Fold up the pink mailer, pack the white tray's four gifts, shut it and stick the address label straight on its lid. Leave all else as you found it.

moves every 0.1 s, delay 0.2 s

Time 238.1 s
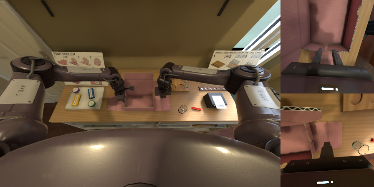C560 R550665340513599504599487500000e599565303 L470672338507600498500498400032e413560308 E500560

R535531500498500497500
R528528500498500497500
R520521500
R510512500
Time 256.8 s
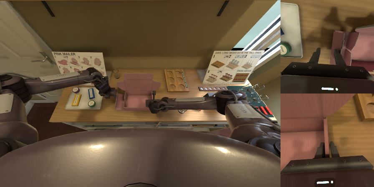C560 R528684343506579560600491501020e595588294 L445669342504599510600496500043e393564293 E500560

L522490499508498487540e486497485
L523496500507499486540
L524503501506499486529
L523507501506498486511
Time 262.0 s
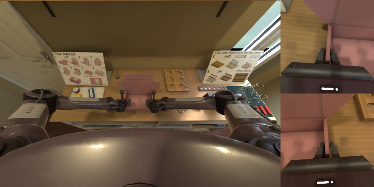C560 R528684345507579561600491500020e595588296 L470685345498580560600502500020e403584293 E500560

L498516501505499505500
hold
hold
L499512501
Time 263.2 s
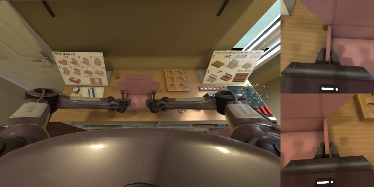C560 R528683343507580559600491501020e596587294 L469683344494581559600508499020e404584292 E500560

R501452494495497501500e519497485 L500459494490499497500
R511453488493497501500e519498482 L497457489488499497500
R521459484492497501466e520495483 L493460485486499497540
R532470479491496501500 L488468480486499497500
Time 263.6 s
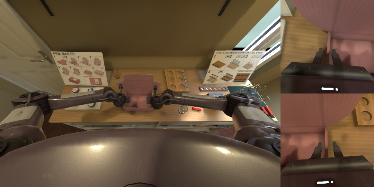C560 R529668341504584554600492505034e602586289 L469670341496588548600505499034e399584287 E500560

R538480476491496501500 L484476476486499498500
R541485473491497500500 L483483477489499499500
R541487470491497500500 L487489480492499499500
R541487469492497501500 L493495488495499499500
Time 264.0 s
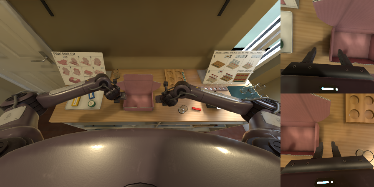C560 R542656332500590543599495512019e614581280 L463657333500595530600501499069e395581285 E500560

R541486470492497501500 L497498495
R540487472492497501500
R537488475492497501500
R530490478493497501500
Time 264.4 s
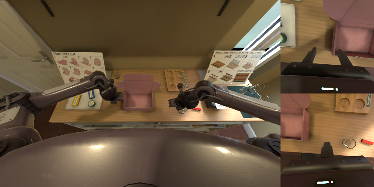C560 R560649320497595532599497517000e627568266 L461655329500597524600499500069e393579284 E500560

R522492484495498500500
R511496491
R503499497
hold
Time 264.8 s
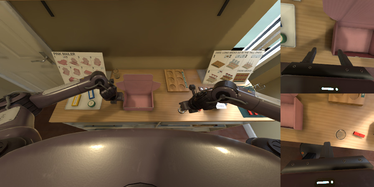C560 R572645312495597524598500521000e632555253 L461655329500597524600500500069e393579284 E500560

hold
hold
R500500498
R500500497 L499500497
R500500497
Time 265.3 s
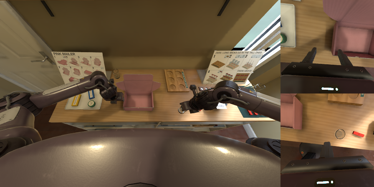C560 R572645312495597524598500521000e632555252 L461656329500597524600500500069e393579284 E500560

R500500498
L500500499
hold
hold
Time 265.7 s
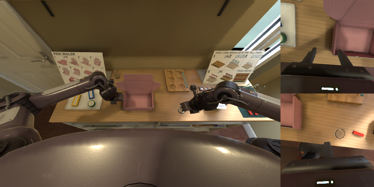C560 R573646311495597524598500521000e633554252 L461656329500597524600500500069e393579284 E500560

B500508499
B500522499
B500534498
B500536498
B500529499
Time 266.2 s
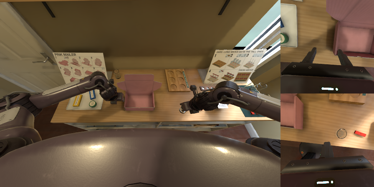C560 R571646311495597523598501521000e631554252 L459655329500597524600500500069e391579283 E500560

B500515500
R509502499500500501500
hold
hold
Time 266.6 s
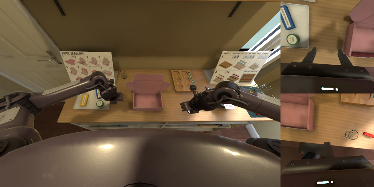C560 R574645311496597524598499521000e637554252 L463656329501597524600498500069e397579284 E500560

hold
hold
hold
hold
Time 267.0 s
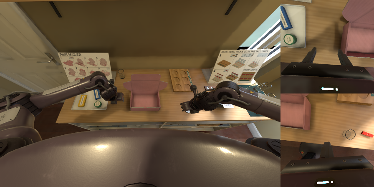C560 R572646311495597524598500521000e631554252 L460656329500597524600500500069e391579283 E500560

hold
hold
R502500499 L487505500500500500506
L470511502
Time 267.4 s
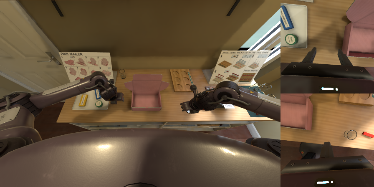C560 R573646311495597524598500521000e633554252 L461656329500597524600499500069e393579284 E500560

L456516503
L450519504
L449520504
L450519504
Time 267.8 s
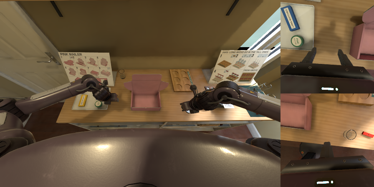C560 R573646311495597524598500521000e632554252 L447661330500597524600500501075e386576276 E500560

L451519504501500501500
L453518504
L458516503
L466513503
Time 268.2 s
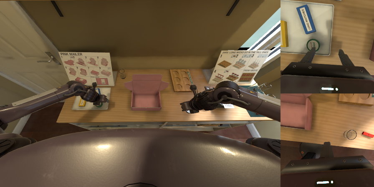C560 R573646311495597524598500521000e633554252 L423671333500597524600500500075e378570264 E500560

L481507501
hold
hold
hold
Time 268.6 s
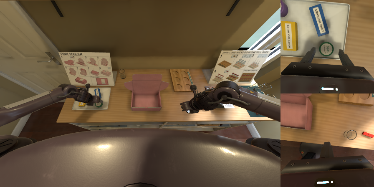C560 R573645311495597524598500521000e633554252 L414675334500597524600500500075e378569262 E500560

hold
L499508499500499500500e503503506
L499516499e504506507
L499520499
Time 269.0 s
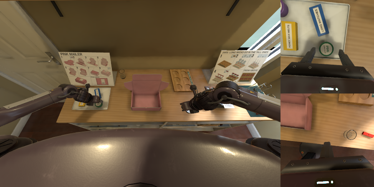C560 R573646311495597524598500521000e633554252 L413676334500597524600500501075e377569263 E500560

L499522498499500500460
L500518499500500500460
L501513499500500500460
L500507498500500500500
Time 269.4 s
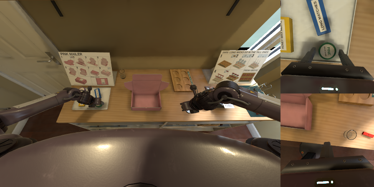C560 R573645311495597524598500521000e633554252 L413684334500597524600500501075e379572264 E500560

hold
L500499499500500500460
L500499499500500500490
L500499500500500500490
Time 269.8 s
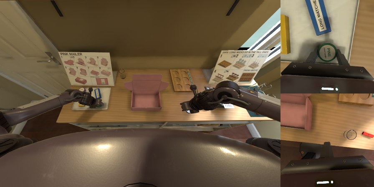C560 R573645311495597524598500521000e633554252 L413687333500597524600500501057e380574265 E500560

L500499499500500500490
L501499499
hold
hold
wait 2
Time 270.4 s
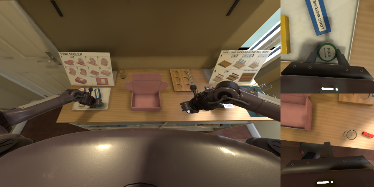C560 R573645311495597524598500521000e633554252 L413687334500597523600500501057e380575265 E500560

hold
hold
L499498499
hold
L500499500
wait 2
L500486499
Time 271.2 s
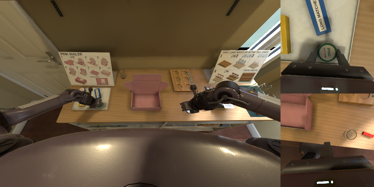C560 R573645311495597524598500521000e633554252 L413687334500597523600500501057e380574265 E500560

L501472499
L506461499
L515457499
L530465502
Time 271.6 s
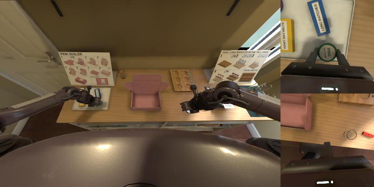C560 R573645311495597524598500521000e633554252 L413679334500597524600500501057e379572264 E500560

L544478503500500500500
L552487504e515514526
L553491505e520516530
L554492504e524518531
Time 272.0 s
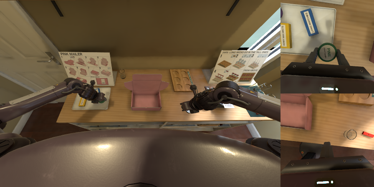C560 R573645311495597524598500521000e633554252 L431665335500597524600500501057e381572269 E500560

L553493503e527518531
L552493504
L552494505
L552494507
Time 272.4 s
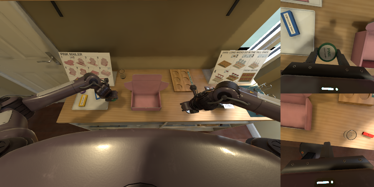C560 R573646311495597524598500521000e633554252 L454663337500597524600500501057e392580282 E500560

L553495508
L552496510
L552496510e547503528
L552496509e547493529
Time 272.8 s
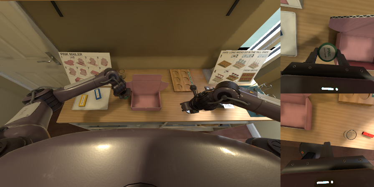C560 R573646311495597524598500521000e632554252 L475661341500597524600500501057e405585292 E500560

L551496509e548491525
L550496510
L547498509
L535506506
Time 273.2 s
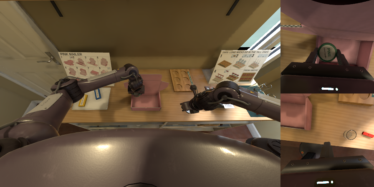C560 R573646311495597524598500521000e632554251 L500660347499597524600500501057e431583306 E500560

L521514503
L508511501
hold
hold
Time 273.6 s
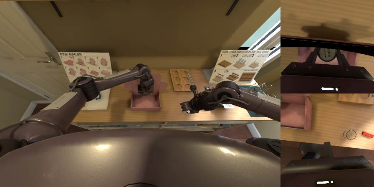C560 R572646311495597524598500521000e632554252 L511664349499597524600500502057e442584306 E500560

hold
hold
hold
L499510499
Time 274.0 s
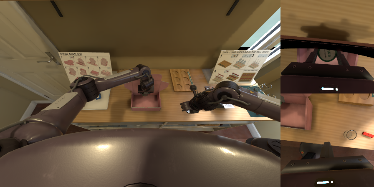C560 R572645311495597524598500521000e632554252 L511664349500597524600500501057e443584306 E500560

L499521499
L499529498
L499532499
L498532499
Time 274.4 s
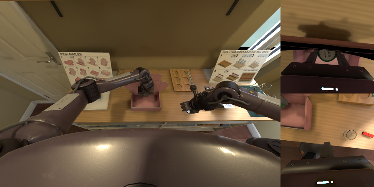C560 R572646311495597524598500521000e632554252 L511672349499597524600500501057e444587305 E500560

L498528499e508505496
L499521498
L499514499501500500511
L499508499
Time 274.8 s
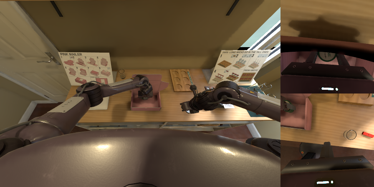C560 R572646311495597524598500521000e632554252 L511684349499597524600500501057e446590303 E500560

hold
hold
hold
hold
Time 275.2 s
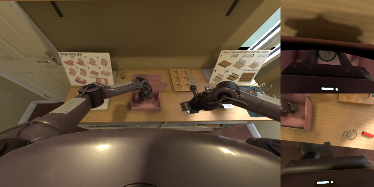C560 R572646311495597524598500521000e632554252 L511687349499597524600500501068e447591302 E500560

hold
hold
L498499499
L497499499
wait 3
L499483499
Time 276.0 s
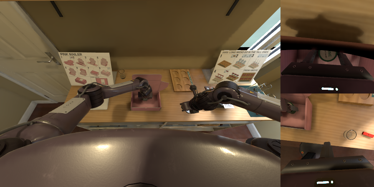C560 R572646311495597524598500521000e632554252 L511687349499597524600500501068e447591302 E500560

L499465499
L498453499e491486510
L495449498500500500507e490484510
L482454495e479487506
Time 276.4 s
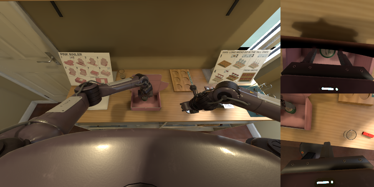C560 R572646311495597524598500521000e632554252 L511675349500597525600500501068e443587305 E500560

L466466492499500500500e467491501
L453482490e457495495
L446495488
L444502486
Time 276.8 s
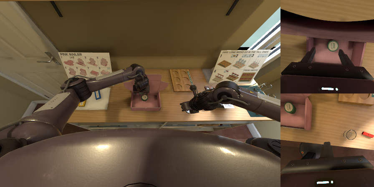C560 R572646311495597524598500521000e632554252 L498660346500597524600500501075e428584305 E500560

L445503487
L445503487
L445503489
L445504493e459486474
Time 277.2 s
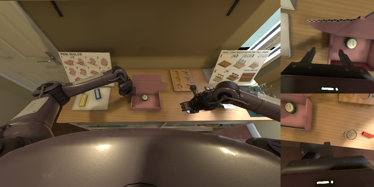C560 R573646311495597524598500521000e633554252 L478661342500597524600500501075e413583298 E500560

L445504499
L446505506
L446506511
L446506515
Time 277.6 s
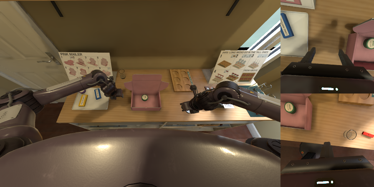C560 R573646311495597524598500521000e633554252 L454663340500597524600500501075e394578286 E500560

L448505516
L448506516
L448506516
L448505516e494492495
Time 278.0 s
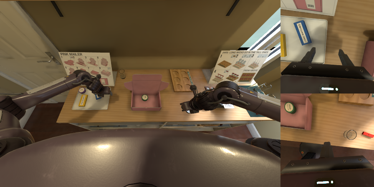C560 R573646311495597524598500521000e633554252 L428666348500597524600500501075e384572276 E500560

L448505516e497493499
L447505516e499496501
L448506515
L449506516
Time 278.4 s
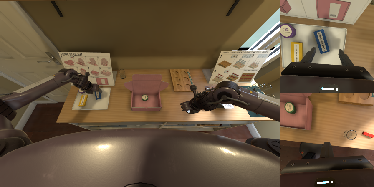C560 R573646311495597524598500521000e633554252 L404669355500597524600500501075e382569274 E500560

L449505516
L449505515
L451505515
L456504513
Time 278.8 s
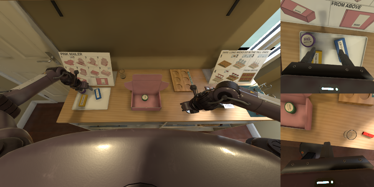C560 R573645311495597524598500521000e633554252 L382672362500597524600500501075e386571279 E500560

L465503510
L481501505
hold
L499498498
